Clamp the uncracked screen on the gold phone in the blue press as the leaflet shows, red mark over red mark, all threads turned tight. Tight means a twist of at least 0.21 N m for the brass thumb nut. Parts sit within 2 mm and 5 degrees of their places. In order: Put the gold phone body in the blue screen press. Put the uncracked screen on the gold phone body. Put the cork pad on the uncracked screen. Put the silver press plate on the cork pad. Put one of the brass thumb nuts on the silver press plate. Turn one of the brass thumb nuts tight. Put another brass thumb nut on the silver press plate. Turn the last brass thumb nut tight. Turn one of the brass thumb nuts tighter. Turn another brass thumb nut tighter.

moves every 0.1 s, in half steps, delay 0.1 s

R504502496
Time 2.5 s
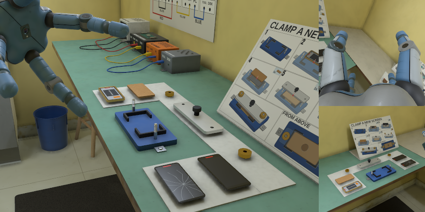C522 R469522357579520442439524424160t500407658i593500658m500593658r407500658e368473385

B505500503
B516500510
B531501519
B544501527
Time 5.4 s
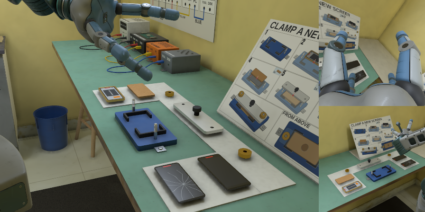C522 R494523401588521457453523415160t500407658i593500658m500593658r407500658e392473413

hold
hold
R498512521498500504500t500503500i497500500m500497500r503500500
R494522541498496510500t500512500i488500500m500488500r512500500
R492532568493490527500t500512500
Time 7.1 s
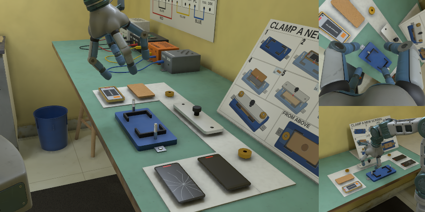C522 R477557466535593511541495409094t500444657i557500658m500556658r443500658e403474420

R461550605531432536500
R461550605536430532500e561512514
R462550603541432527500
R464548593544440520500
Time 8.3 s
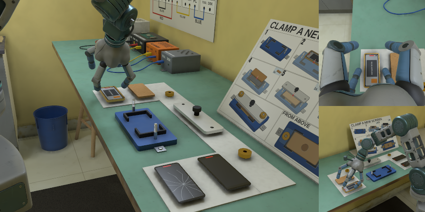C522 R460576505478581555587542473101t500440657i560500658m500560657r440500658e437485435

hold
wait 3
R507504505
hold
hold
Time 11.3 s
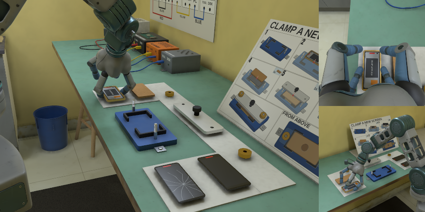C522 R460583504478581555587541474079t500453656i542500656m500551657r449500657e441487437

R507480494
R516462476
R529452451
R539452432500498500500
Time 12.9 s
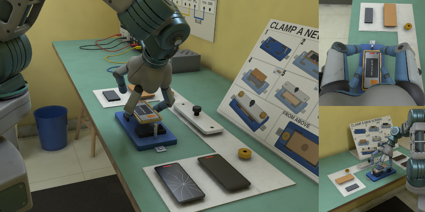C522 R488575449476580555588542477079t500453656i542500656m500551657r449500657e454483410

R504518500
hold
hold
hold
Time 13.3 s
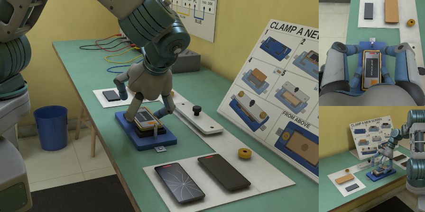C522 R488578448476581554588542477079t500453656i542500656m500551657r449500657e456485410

hold
R502504501502500501500
R502506501504502502500
R504508500505502504500
R504510500507500505500
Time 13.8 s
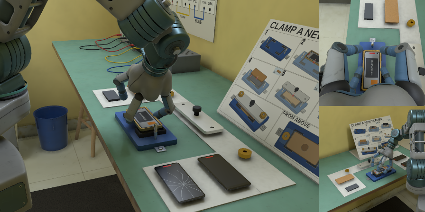C522 R488578448476580555588542477079t500453656i542500656m500551657r449500657e456485409

R504512500
R504510500504500502500
hold
R504504502502500501500
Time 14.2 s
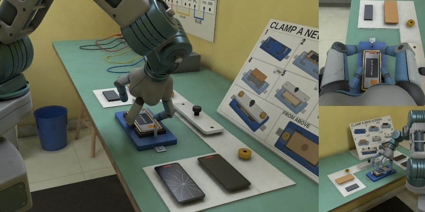C522 R488580448475577558587545478079t500453656i542500656m500551657r449500657e459486408

hold
hold
R502504501498500499500
R503504499496500498500
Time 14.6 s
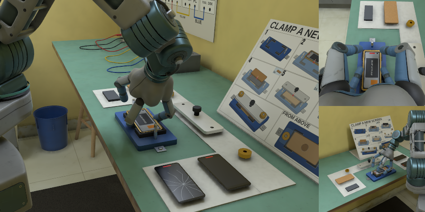C522 R488580448474577559587545478079t500453656i542500656m500551657r449500657e460487407

R503504499494500498500r511500498
R504504500494500498500
R504504502494500498500
hold
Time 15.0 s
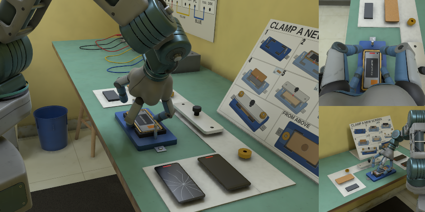C522 R488580447476579556587543477079t500453656i542500656m500551657r449500657e458486408

hold
hold
hold
R504504500
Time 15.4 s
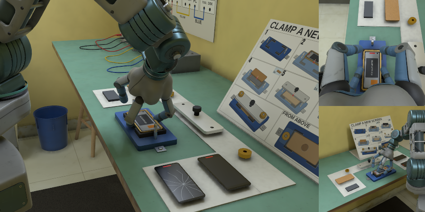C522 R488580447476580555587542476079t500453656i542500656m500551657r449500657e457485409

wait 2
Rt500499500i501500500m500491498r509500498
Rt500494501i508500501m500498500r502500500
Rt500489501i515500501m500505500r494500500
Rt500489501i516500502m500508501r492500501
Ri511500501m500509501r491500501
Rm500509500r490500500
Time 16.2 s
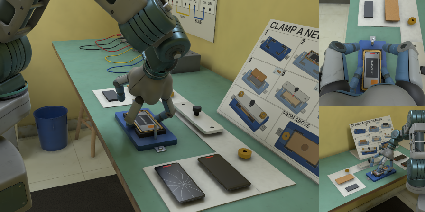C522 R488580447476580555587542476091t500444657i554500657m500553657r447500657e457485409

Rm500509500r490500500
Rm500510500r489500500
hold
Rm500509500r489500500
R502506501m500509500r489500500
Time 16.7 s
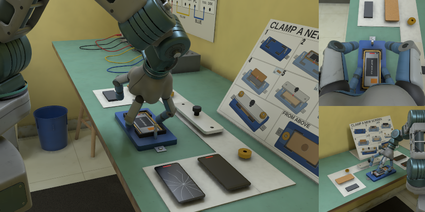C522 R488580447476580555588542476097t500441658i559500658m500557657r444500657e457485409

Rm500510501r489500500
R502506501r489500500
hold
R504508502
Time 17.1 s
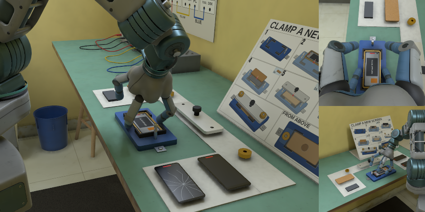C522 R488579447476580555588542476100t500441658i559500658m500560658r439500657e457485409

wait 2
R504498502m500506500r493500501
R504488500500500500500
R505480498m500502500r498500501
R505478498500498500500m500496500r505500500
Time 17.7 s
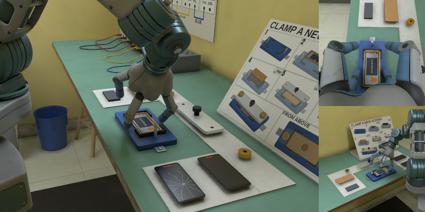C522 R488577447477580555588542476106t500441658i559500658m500566658r433500658e456484409

R505486498500498500500m500494500r507500500
Rr506500499
R504502502
hold
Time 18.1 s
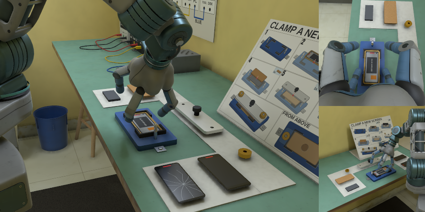C522 R489574446477581554588541477101t500441657i559500658m500561658r439500658e455483409

hold
Rt500498500i504500500m500501500r497500501
Rt500489502i515500500m500510502r483500501
Rt500482503i538500496m500522502r462500496
Rt500475501i548500490m500529500r454500490
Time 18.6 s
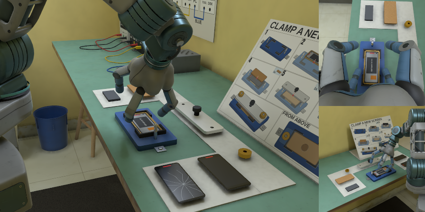C522 R489574446476580555588542477106t500437658i564500658m500562658r435500658e455483409

Rt500478498i543500485m500524498r460500485
Rt500485497i528500485r474500486
Rr486500491
Ri509500493m500501499
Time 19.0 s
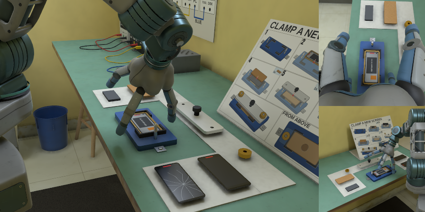C522 R489574446476580555588542477160t500409658i615500645m500592658r387500646e455483409

Rr495500496
R505500498499498497500t500512500m500488500r495500496
R507496494496494494500
R514492482491490490500t500511500m500489500
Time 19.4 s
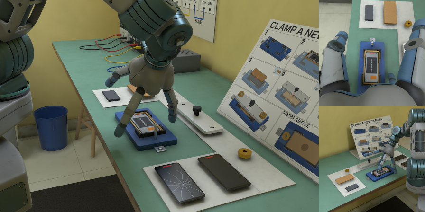C522 R489574446477581554588541477160t500410658i624500638m500591658r378500640e455483409

R524494469489484485500t500511499m500490499
R536498454486480481500t500511500m500490500
R546502441483476478500t500511500m500489500
R553504433480474479500t500512500m500489500
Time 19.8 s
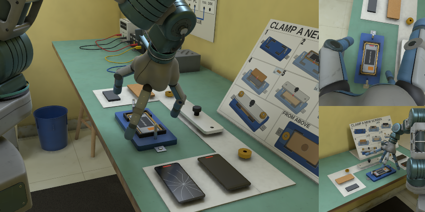C522 R493573440480586546594530485130t500427657i624500638m500576658r376500638e453482409

R557506428480472479500t500512500m500489500
R562510428480472479500t500512500m500489500e491504490
R563510426480472481500t500512500m500489500e493508491
R565512425477472482500t500512500m500489500
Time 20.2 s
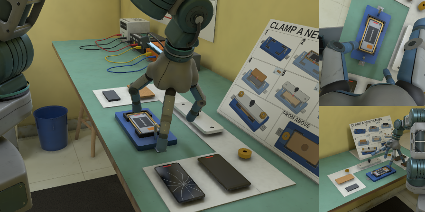C522 R504573424487594532599514501102t500441658i624500638m500563658r376500638e454483409

R570512423477472482500t500512500m500488500
R572516424476470484500t500505500m500488500
R572518424476470486500t500505500m500488500
R571520427477472486500t500505499m500494499r501500501
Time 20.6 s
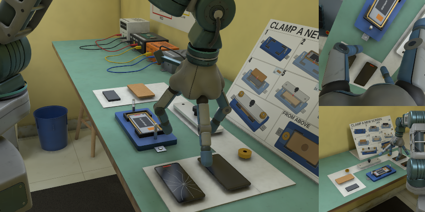C522 R518576408493599515598503521075t500455658i624500638m500549658r376500638e459488408

R565524436479476489500t500516496i497500502m500481494r503500503
R551526450484484491500t500504499i499500500m500492498r501500500
R534528469491492496500t500497501i501500499m500501501r499500499
R519524484
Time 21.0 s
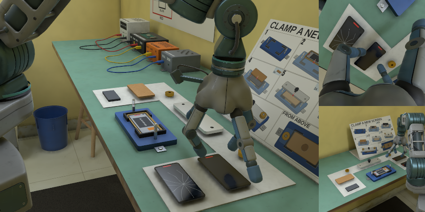C522 R531580394499600502593500537048t500466655i622500640m500534655r377500639e467493407

R511516494m500506502r499500499
R506506500499500497500
hold
hold
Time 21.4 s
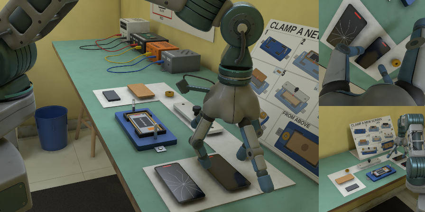C522 R533583392500600500592500538062t500459657i624500638m500540657r376500638e470494407

hold
R503512499
R501520498
R503526499e484502491
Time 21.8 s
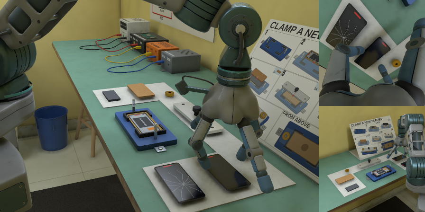C522 R533584392500600500592500538062t500459657i624500638m500541658r376500638e470494407

R502526501
R502522501
R503518499
hold
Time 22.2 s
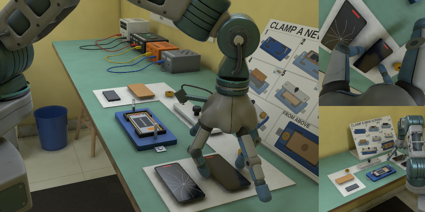C522 R533588392500600500592500538062t500459657i624500638m500541658r376500638e470497407

R504508502
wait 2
Rt500504500m500495500
hold
Rt500504500m500495500
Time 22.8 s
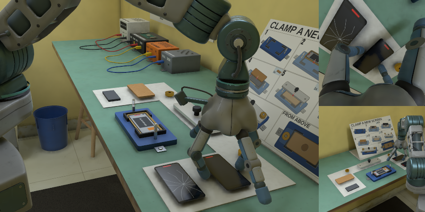C522 R533588392500600500592500538061t500460657i624500638m500540657r376500638e470497407

R502506501499500502500t500504500m500495500
Rt500504500m500495500
Rt500499500m500495500
Rt500502499i498500502m500496498r502500501
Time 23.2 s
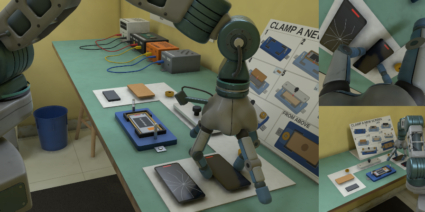C522 R533588392500600500592500538053t500464658i624500638m500536658r376500638e471497407

Ri494500505m500495498r504500504
Rt500504499i494500505r507500506
Ri494500505r506500505
Ri493500505r505500504
Rr505500503
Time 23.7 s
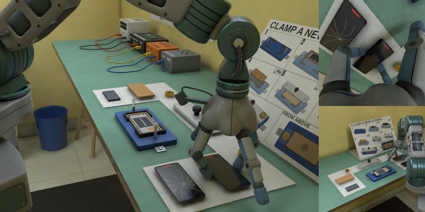C522 R533588392500600500592500538052t500465657i618500643m500535657r382500643e471497407

Ri495500503m500495499r505500503
hold
hold
R495492511
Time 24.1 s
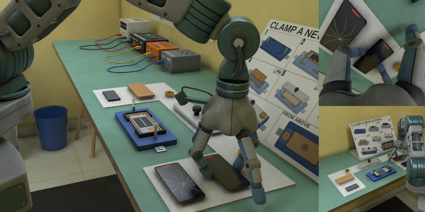C522 R533588392500600500592500538051t500465657i612500647m500535657r388500647e471497407

R484478524
R467466543
R453462561
R444462574
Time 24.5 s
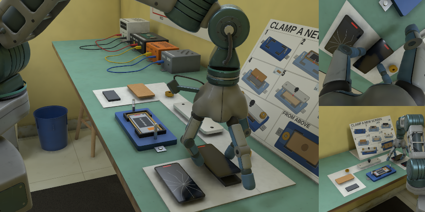C522 R528583398500600500592500538051t500465657i611500648m500535657r388500647e466494409

R439464581
R436470582
R433474585
R432480587
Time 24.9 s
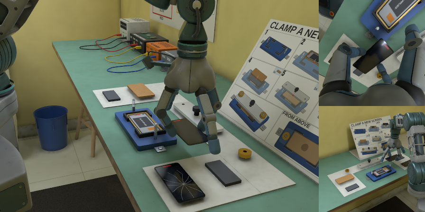C522 R514576414500600500592500538051t500465657i611500648m500535657r388500647e452487416

R432486587
R433496585
R435506584
R444524574
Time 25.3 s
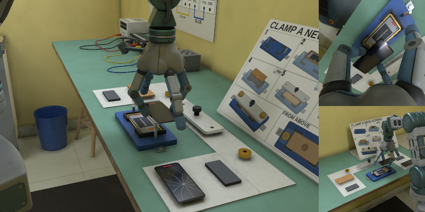C522 R499573432500600500592500538051t500465657i611500648m500535657r388500647e438482422

R456540560
R476546533e468500500
R492542514500498500500
R503526503
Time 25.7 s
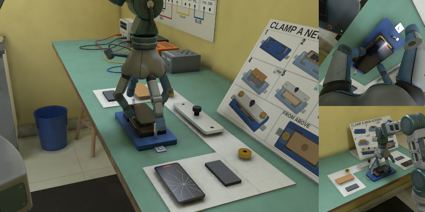C522 R491580442500600500592500538051t500465657i611500647m500535657r388500647e433483426

hold
R504502502
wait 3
R503506503
R503508503
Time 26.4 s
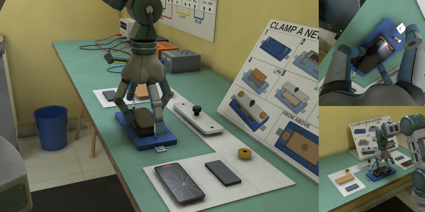C522 R491582442500600500592500539051t500465657i611500647m500535657r388500647e434484426

R503512503
R504516502
R504516502
R504514502500502500500
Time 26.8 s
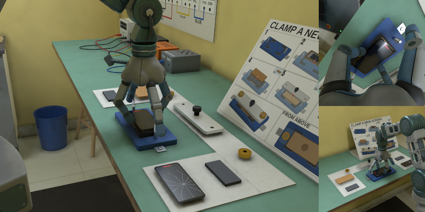C522 R491584442500600500592500539051t500465657i611500647m500535657r388500647e435484427

hold
hold
hold
hold
Rt500501500m500498500
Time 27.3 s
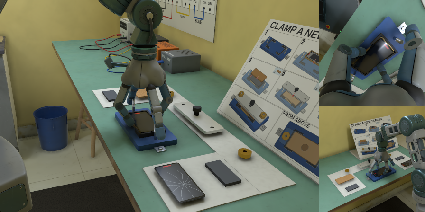C522 R491585442500600500592500538051t500465657i611500647m500535657r388500647e435485427

Rt500499500m500499500
Rt500498500m500502500
Rt500496500m500504500
Rt500496500m500504500
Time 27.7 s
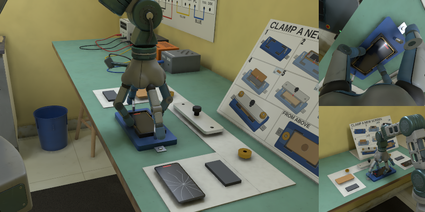C522 R491585442500600500592500538054t500463657i611500647m500536657r388500647e435485427

Rt500498500m500503500
Rt500499500i506500496m500503500r494500496
Rt500499500i509500494r492500495
Ri510500493r492500494
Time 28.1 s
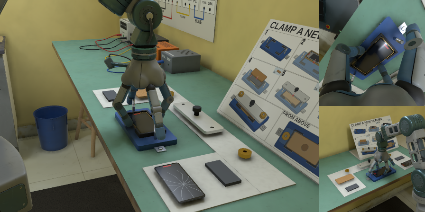C522 R491585442500600500592500538061t500460657i614500646m500540658r385500645e435485427

Ri507500494r493500495
R503494503
R503482503i502500498r497500497
R501468509502502501500
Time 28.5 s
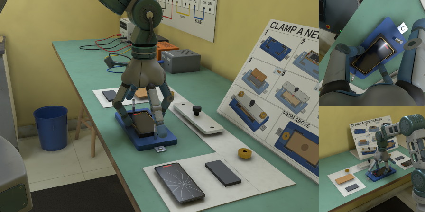C522 R491584442500600500592500538063t500459657i623500639m500541658r377500640e435485427

R501456520506506502500i501500499
R498454525507508505500
R498464527508510506500
R500480522507508505500
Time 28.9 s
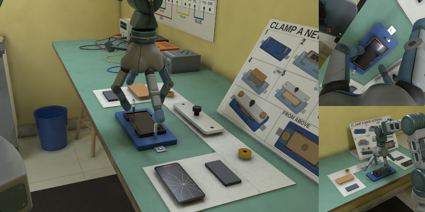C522 R490575446498600503594500534063t500459657i624500638m500541658r376500638e432482426

R502492512
hold
R504502502
hold
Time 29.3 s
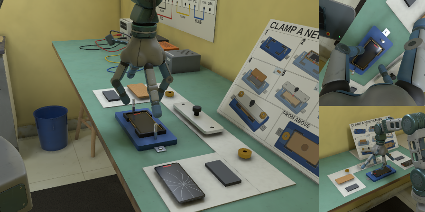C522 R489573448497600506595501532063t500459657i624500638m500541658r376500638e432482425

hold
Rt500492502i496500503m500508502r504500503
Rt500476504i487500510m500525504r513500510
Rt500463503i477500516m500538503r523500516
Rt500458498i475500515m500539499r525500515
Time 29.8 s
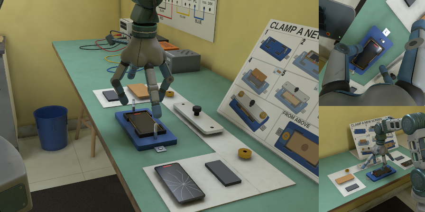C522 R489573448497600506595501532082t500449660i619500642m500550660r381500642e432482425

Ri481500510m500531496r519500510
Rt500486497
hold
hold
